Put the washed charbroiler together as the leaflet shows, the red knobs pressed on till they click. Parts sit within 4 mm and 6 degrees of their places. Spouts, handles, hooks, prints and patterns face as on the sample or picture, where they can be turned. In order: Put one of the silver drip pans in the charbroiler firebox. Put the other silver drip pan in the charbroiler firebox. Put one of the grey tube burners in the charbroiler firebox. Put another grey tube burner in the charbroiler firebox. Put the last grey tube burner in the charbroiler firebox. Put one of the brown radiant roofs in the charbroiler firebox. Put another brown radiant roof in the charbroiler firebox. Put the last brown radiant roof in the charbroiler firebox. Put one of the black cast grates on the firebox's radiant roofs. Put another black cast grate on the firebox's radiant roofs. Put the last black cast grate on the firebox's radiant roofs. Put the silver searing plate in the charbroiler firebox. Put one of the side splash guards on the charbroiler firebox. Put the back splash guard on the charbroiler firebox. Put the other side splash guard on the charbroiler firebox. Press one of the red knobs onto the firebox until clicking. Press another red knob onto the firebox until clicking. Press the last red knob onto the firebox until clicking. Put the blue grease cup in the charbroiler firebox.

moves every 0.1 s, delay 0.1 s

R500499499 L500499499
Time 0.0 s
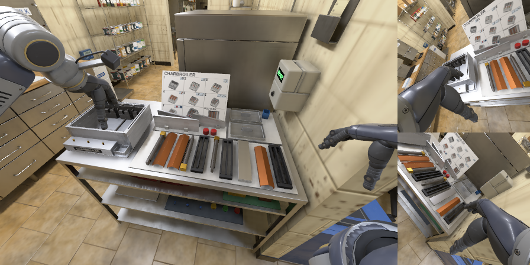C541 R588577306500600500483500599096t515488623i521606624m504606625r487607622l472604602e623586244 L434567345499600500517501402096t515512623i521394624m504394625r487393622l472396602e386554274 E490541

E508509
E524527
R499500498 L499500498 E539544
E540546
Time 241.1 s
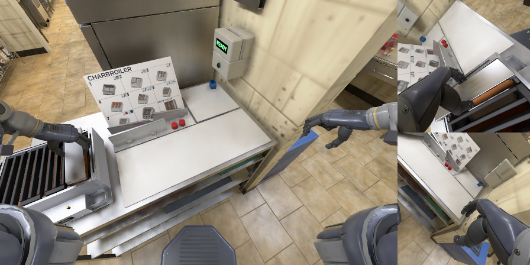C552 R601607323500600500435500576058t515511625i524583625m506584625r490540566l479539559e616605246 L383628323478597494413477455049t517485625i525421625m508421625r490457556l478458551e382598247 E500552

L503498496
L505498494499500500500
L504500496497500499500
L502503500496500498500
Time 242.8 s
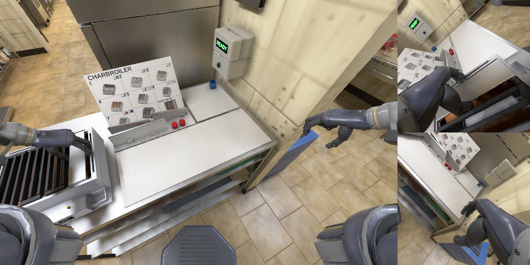C552 R601607323500600500435500576058t515511625i524583625m506584625r490540566l479539559e616604247 L384633322501600501411501455049t516486625i526423625m508423625r490457556l478458551e385603246 E500552

hold
L502496499
L501496499500500500500
hold
hold
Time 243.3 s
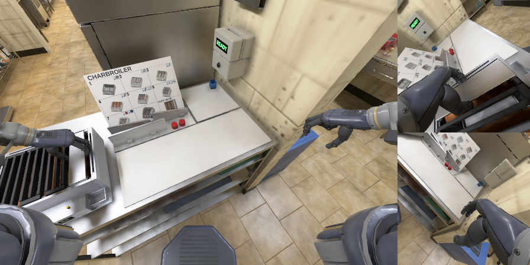C552 R601607323500600500435500576058t515511625i524583625m506584625r490540566l479539559e616604246 L383632322501600500411501454049t516486625i526422625m508422625r490457556l478458551e385603246 E500552

hold
L501499499t504454484i496523494m498522493
L502499499500501500500t501486498i499507499m499507499
L503499499t500501500i500499500m500499500
L503499500500501500500t500502500i501498500m501497500
Lt500502499i501496500m501495500
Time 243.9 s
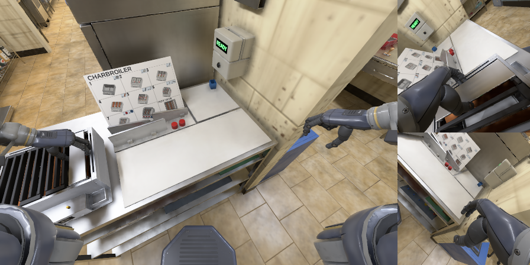C552 R601607323500600500435500576058t515511625i524583625m506584625r490540566l479539559e616604247 L383633322502600501411502455051t516489625i525422625m507423625r490457556l478458551e385603246 E500552

Lt500502499i501494500m501493500r500500501
Lt499507499i500487500m500486500r500501502l500500503
L502499499t498506500i499485500m499485500r500502506l501502505
Lt498505500i498484500m499483500r500501504l501503504
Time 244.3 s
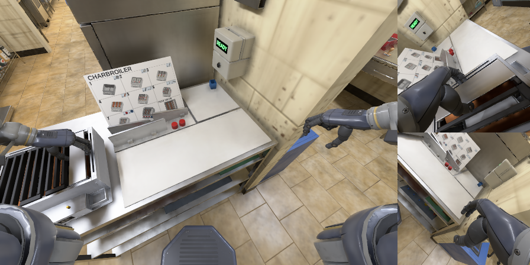C552 R601607323500600500435500576058t515511625i524583625m506584625r490540566l479539559e616604247 L383633322501600500411501455052t516488624i525421625m507422625r490458557l478458553e385603247 E500552

Li498483499m499482499r500503504l500502504
Li498482499m499481500r500502504l500501504
Lt499509501i499482499m500481500l500500503
Lt499511500i499482498m500480499
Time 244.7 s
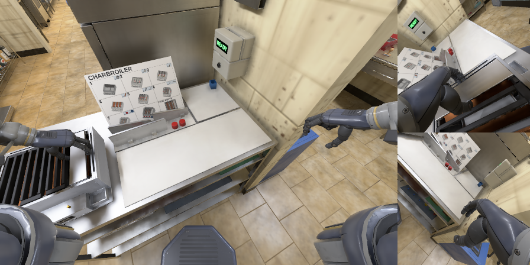C552 R601607323500600500435500576058t515511625i524583625m506584625r490540566l479539559e616604247 L383633322501600500411501455052t515485624i523418625m506418625r490461564l478461558e385603247 E500552

Lt500512500i499481498m500480499r500499501
Lt500513500i499480498m500479499r500499501
Lt500515499m501478499r500499501
Lt500516499i500479497m501477499
Lt500514499i501479497
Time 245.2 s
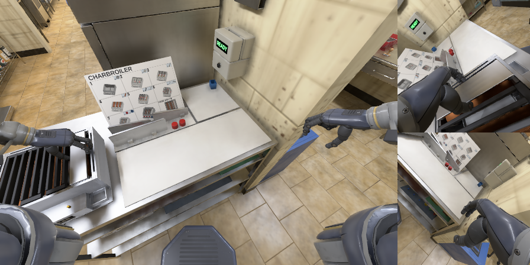C552 R601607323500600500435500576058t515511625i524583625m506584625r490540566l479539559e616604248 L383632323501600500410501456064t515488624i522417626m506401624r490460565l478461559e385602247 E500552

Lt500513499i501476496m500511501
Li502474496m500520501
Li502473496m500518501
Li501496500m500511501
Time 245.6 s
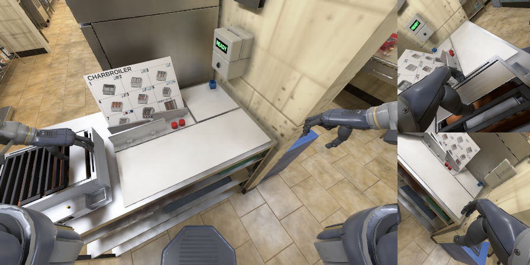C552 R601607323500600500435500576058t515511625i524583625m506584625r490540566l479539559e616604247 L384632323502600501410502456076t516495624i523399623m506409625r490460566l478461559e385603247 E500552

Lt498504500i500517503m500508501
Lt498501500i500521503m500503500
Lt498499500i500514501
Lt499498500i500507500
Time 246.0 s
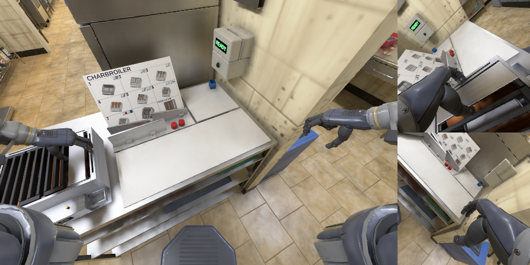C552 R601607323500600500435500576058t515511625i524583625m506584625r490540566l479539559e616604247 L384632323502600501410502456068t515497624i524412625m506416626r490460566l478461559e384603247 E500552

Lt499498500i500506500
Lt500497500
Lt500496500i500501500m500505499
Lt500496500
Lt500495500
Lt500494500m500506499
Lt500494500
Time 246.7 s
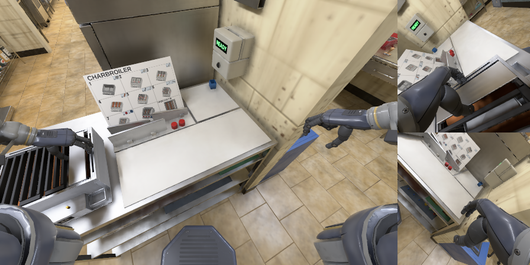C552 R601607323500600500435500576058t515511625i524583625m506584625r490540566l479539559e616604247 L384632323502600501410502456064t514493624i524416625m506414625r490460566l478461559e385603247 E500552

Lt500493500m500507499
Lm500508499
L499500497t500492500
L498498497t501493500m500509499
L498497498t501493500i499502500
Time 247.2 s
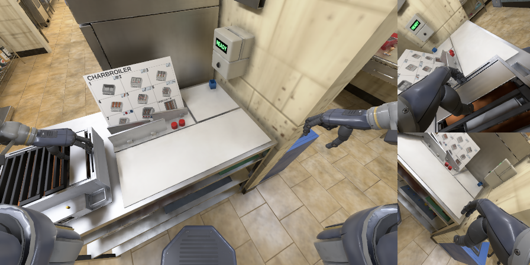C552 R601607323500600500435500576058t515511625i524583625m506584625r490540566l479539559e616604247 L384632323502600501410502456061t514491624i524416625m506414625r490460566l478461559e385603246 E500552

L498496498m500510499
L499497497i500501500m500507499
Li500499500m500499500
Lt500497500m500498501
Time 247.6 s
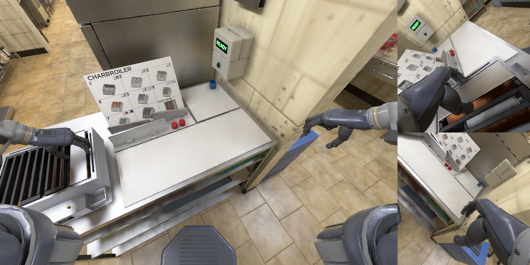C552 R601607323500600500435500576058t515511625i524583625m506584625r490540566l479539559e616604247 L384631322502600501410502455053t515487624i523418625m506421625r490460566l478461559e385602247 E500552

Lt500498500i500499500m500497501
L501499500t501499500
L503494502500499500500m500498500
L508487506501496500500t501499500
L519481516502490500500t500499500
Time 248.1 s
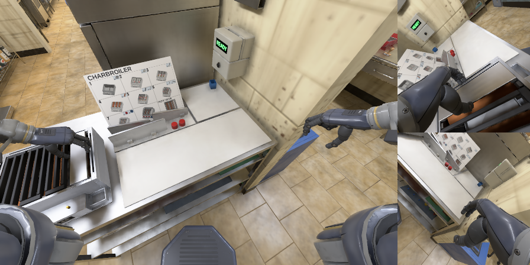C552 R601607323500600500435500576058t515511625i524583625m506584625r490540566l479539559e616604247 L384629323502600501411502454055t516487624i523417625m506417625r490460566l478461559e384602247 E500552

L529479526502484500500t500502500
L538486534503478501500t499503500e506507509
L544494539503475501500e509511510
L547499542504474501500e510512516
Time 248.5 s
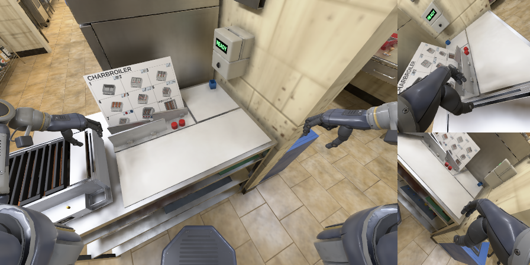C552 R601607323500600500435500576058t515511625i524583625m506584625r490540566l479539559e616605247 L398622336500600504427503432057t515489624i523417625m506417625r490460566l478461559e386604250 E500552

L548500543504473501500t500501500
L548501543504473502500
L548501543504473503500
L548501543504473503500
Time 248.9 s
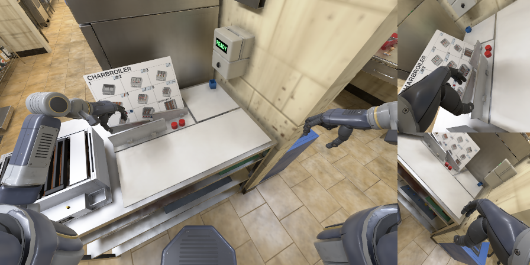C552 R601607323500600500435500576058t515511625i524583625m506584625r490540566l479539559e616604247 L419622355495599509459506409058t515490624i523417625m506417625r490460566l478461559e390607259 E500552

L548500544503473503500
L547501544503473504500
L547504543503473505500
L547513543503473505500e548484557
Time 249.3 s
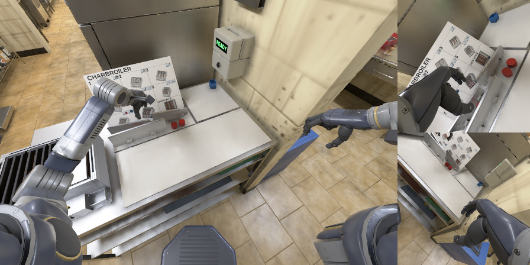C552 R601607323500600500435500576058t515511625i524583625m506584625r490540566l479539559e616604246 L439622375487599509498509400058t515490624i523417625m506417625r490460566l478461559e400605282 E500552

L545521542502474504500e556483551
L539529536502477504500e559487540
L531531528501481504500
L518523517501488503500
